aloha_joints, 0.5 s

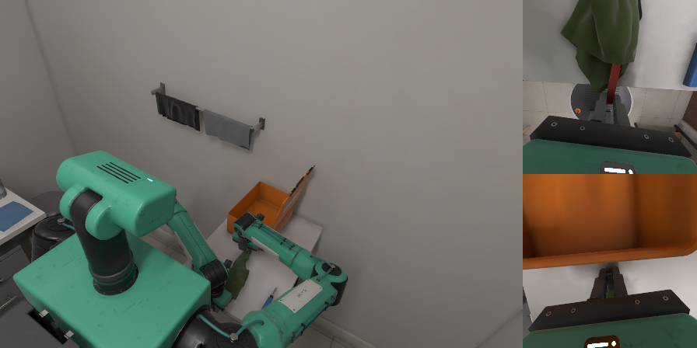R joints 72 18 -95 90 59 -76 74, 606 -7 16, 24 1 -97, 7 -100 0, 13. L joints 69 10 -103 121 -120 88 -71, 325 -45 27, 7 0 -100, -9 -100 -1, 13. Torso joints 652. Base. Camera -135 -372 1063, 72 34 -61, 49 -86 10
[1.213, 0.172, -1.806, 2.105, -2.090, 1.536, -1.239, 0.12, 1.255, 0.314, -1.652, 1.578, 1.024, -1.326, 1.283, 0.11, 0.652, 0.000, 0.000, 0.000]

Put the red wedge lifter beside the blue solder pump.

[1.184, 0.154, -1.818, 2.159, -2.119, 1.575, -1.170, 0.08, 1.255, 0.314, -1.652, 1.578, 1.024, -1.326, 1.283, 0.08, 0.652, 0.000, 0.000, 0.000]
